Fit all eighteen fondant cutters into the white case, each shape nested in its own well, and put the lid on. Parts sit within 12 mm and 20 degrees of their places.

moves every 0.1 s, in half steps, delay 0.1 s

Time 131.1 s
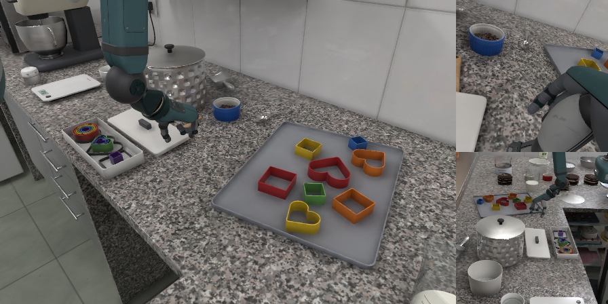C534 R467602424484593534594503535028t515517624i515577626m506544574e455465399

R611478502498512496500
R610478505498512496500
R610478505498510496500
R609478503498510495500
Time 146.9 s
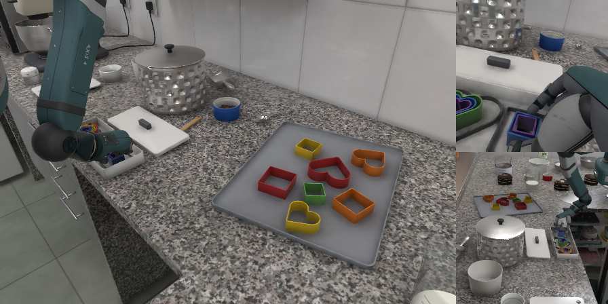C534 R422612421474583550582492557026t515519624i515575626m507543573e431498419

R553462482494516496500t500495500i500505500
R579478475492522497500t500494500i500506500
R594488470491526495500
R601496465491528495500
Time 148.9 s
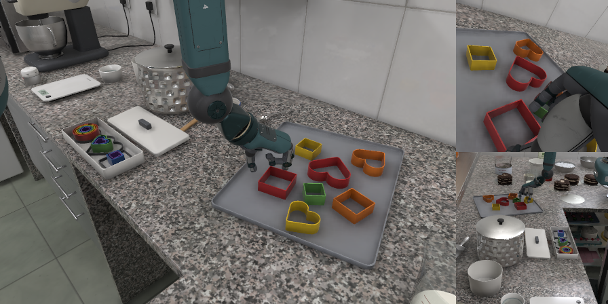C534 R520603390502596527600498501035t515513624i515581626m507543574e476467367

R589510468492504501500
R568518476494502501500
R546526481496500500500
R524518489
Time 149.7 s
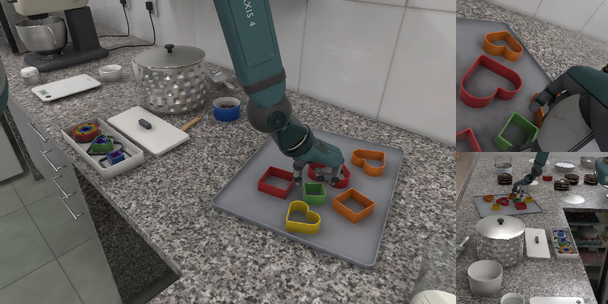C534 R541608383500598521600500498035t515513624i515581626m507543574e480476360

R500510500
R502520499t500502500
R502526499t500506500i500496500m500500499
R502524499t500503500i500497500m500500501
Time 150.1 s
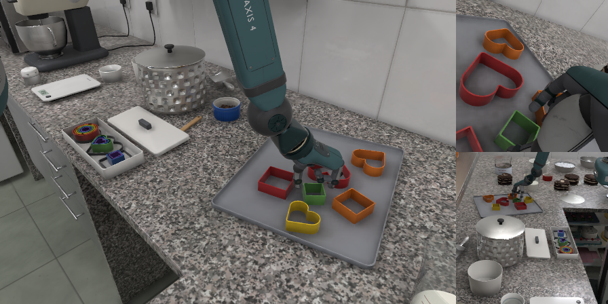C534 R542610383500598521600500498034t515513624i515581626m507543574e481478360

R500514500t500504500i501496500m500500499
Rt500499500i500499500m500500501
hold
Rt500504500i500495500
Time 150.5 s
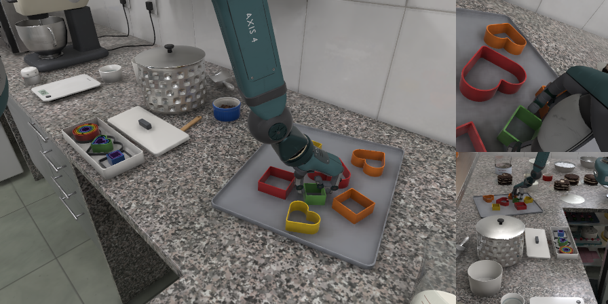C534 R542613383500598521600500498029t515517625i515577626m507543574e482480360

hold
Ri500494500
Rt499500500i500499500
Rt500504499i500496499m500500498
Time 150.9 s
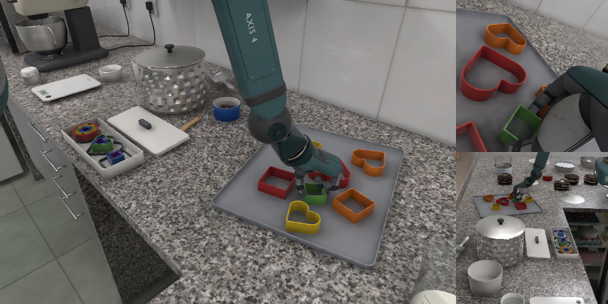C534 R542613383500598521600500498024t516519625i515574626m507543574e482480360

Rm500500497
Rt500505499i500495499m500500497
Rm500500497
Rm500500497
hold
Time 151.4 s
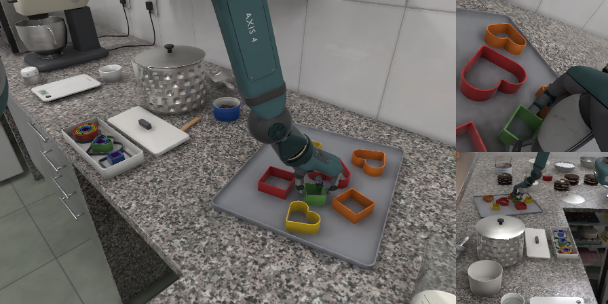C534 R542613383500598521600500498023t515520624i515573625m507544571e482480360

hold
R498504496511514500500
R498506495522528499500
R498504495527532497500
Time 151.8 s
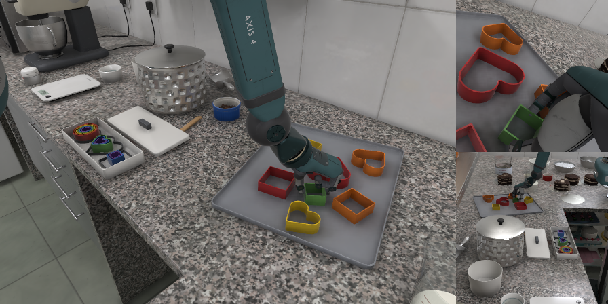C534 R542614382502597526600500492023t515520624i515573625m507544569e482481360

R498504495526530495500
R498504495527528492500
R498504495524524494500
R499502498504504498500
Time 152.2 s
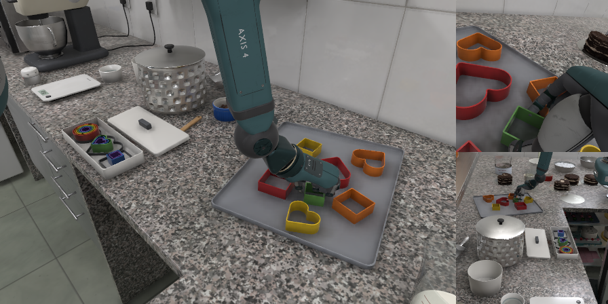C534 R542614382513590542596500471023t515520624i515573625m507544569e482483359

R501496502485484505500
R502472504483484506500
R499446503493492503500
R483442506498496501500
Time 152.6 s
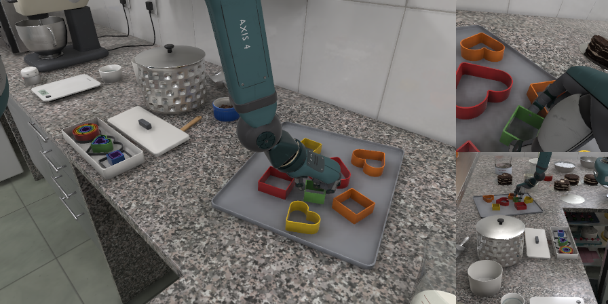C534 R542610382509592537597500477023t515520624i515573625m507544569e482481359

R466454511500496500500
R441472520500494500500
R422484527500490500500
R407492531500488500500
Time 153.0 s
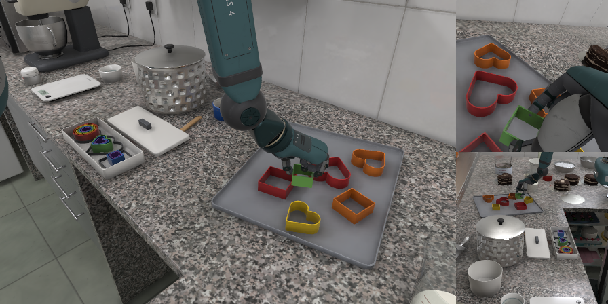C534 R532602385508592537598500481023t515520624i515573625m507544569e479470361

R401496534500486500500
R398500537500486500500
R398502537501484502500
R398502537501484502500
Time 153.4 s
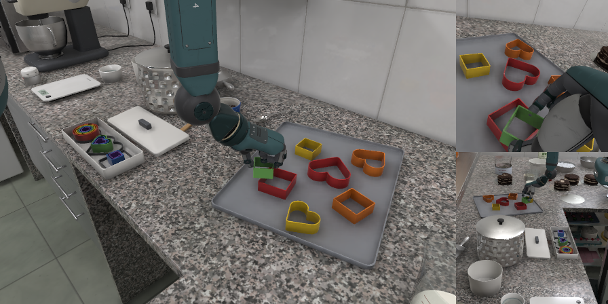C534 R512601391504592538600499491023t515520624i515573625m507544569e475466367

R398500537501482502500
R396500536500480500500
R398502537500478500500
R397502538501478502500
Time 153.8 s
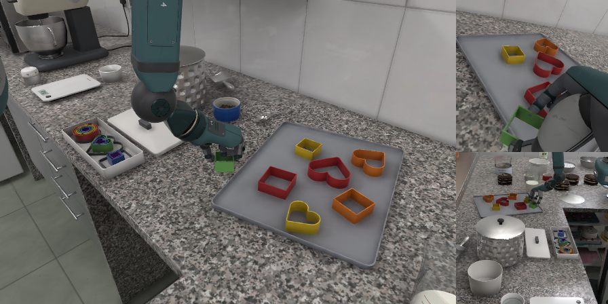C534 R490601398499593538600499504023t515520624i515573625m507544569e471466377

R398500537501476502500
R398500537500474500500
R396500536500472500500
R396500536501472502500
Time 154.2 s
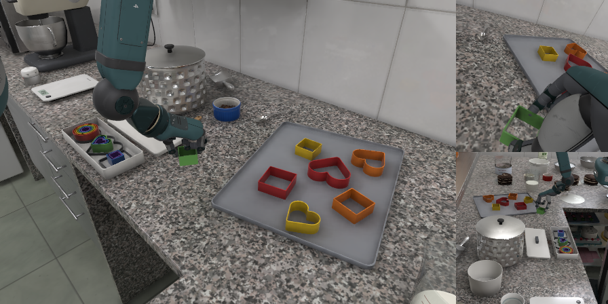C534 R469601405492593537598499522023t515520624i515573625m507544569e464468389

R397500538501470502500
R397500538501468502500
R397502538501466502500
R398502537503466501500
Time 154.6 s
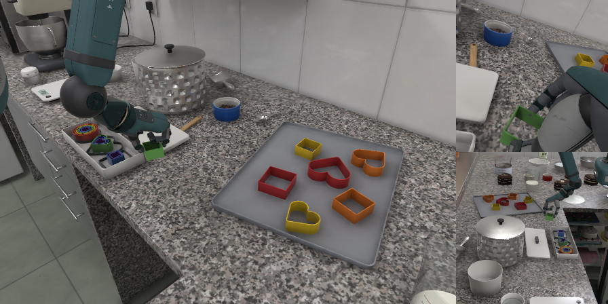C534 R447601412484593534590500543023t515520624i515573625m507544569e452470402

R401504534501466502500
R413506531501470502500
R426512525501474502500
R447518518501482502500
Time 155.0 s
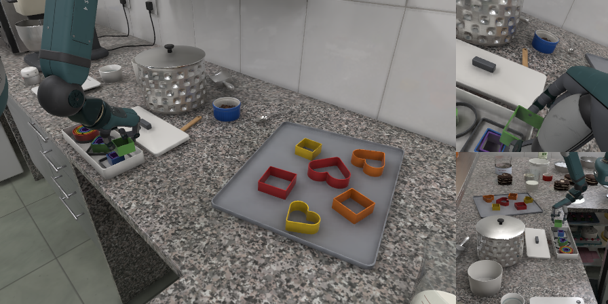C534 R428602419476593530578500563023t515520624i515573625m507544569e436473413

R464522512500488500500
R482516508
R493506503500498500500
hold
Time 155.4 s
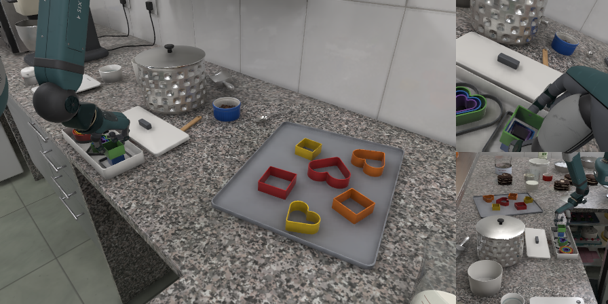C534 R422606421474593528573500568023t515520624i515573625m507544569e429477418

hold
R501502502502500499500
R503506501
R502512499502500499500
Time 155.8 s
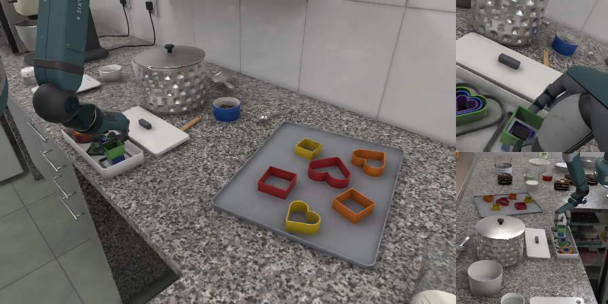C534 R422606421474592528573499569023t515520624i515573625m507544569e429478418

R500516500
R501522502501498497500
R503526501498496496500
R504526500
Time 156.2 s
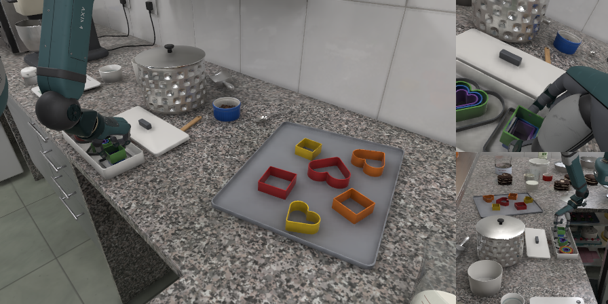C534 R422610421475593528572498569023t515520624i515573625m507544569e429482419

R504522498
R502514499
hold
hold
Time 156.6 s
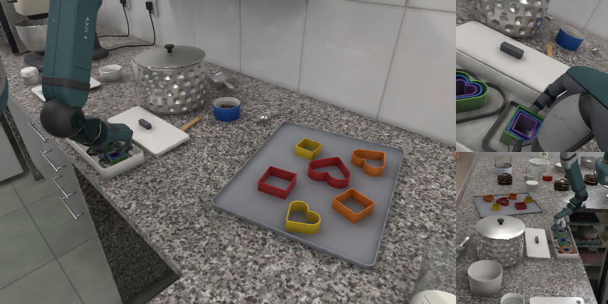C534 R422614422476593528572498570023t515520624i515573625m507544569e430486419

Rt500503500i501497500
Rt500501500i500499500
Rt500499500i500501500
Rt500497500i500503500
Rt500496500i500503500
Rt500497500
Rt500499500i500502500m500500502
Rm500500504
R500494500t500498500i500503500m500500504
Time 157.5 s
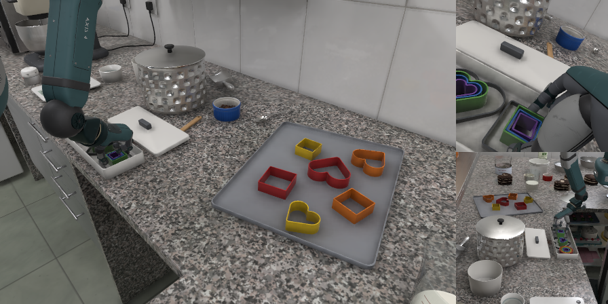C534 R422614422476593527572498570029t515516624i515577625m507543569e430486419

R500472500m500500503
R504452500
R528450503498504496500
R556462503496506491500t500495500i500506500
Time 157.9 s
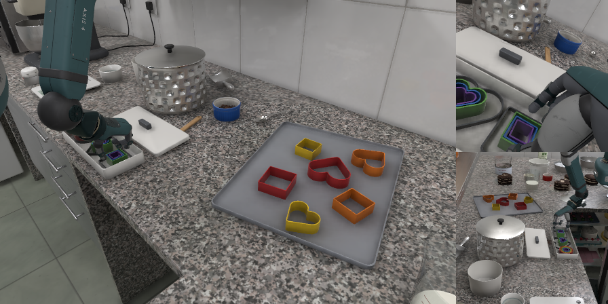C534 R423609422476593527572498570032t515514624i515579625m507543573e430481418

R583478504494508487500t500494500
R599488505492510486500
R606494507490510487500m500500501
R610496505490508487500
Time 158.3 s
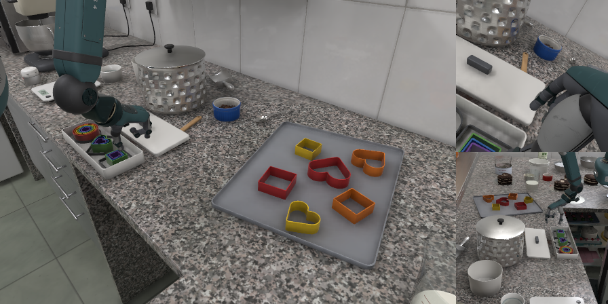C534 R438603423484596525575495566040t515509624i515585625m507543574e440471411

R610496505490506487500
R612496504490504487500
R612498504488502488500
R612498504488502488500
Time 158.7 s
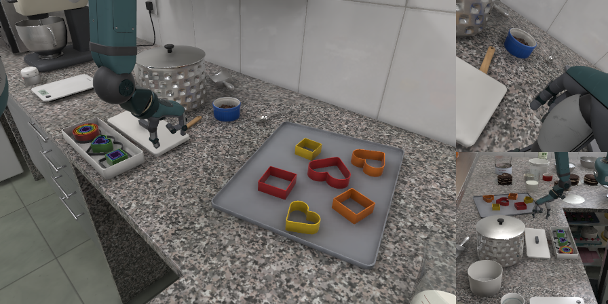C534 R461603424494598518578493563041t515508624i515585625m507543574e451466401

R611498502488500488500
R611498502487498491500
R612498504487498491500
R612498504489496490500
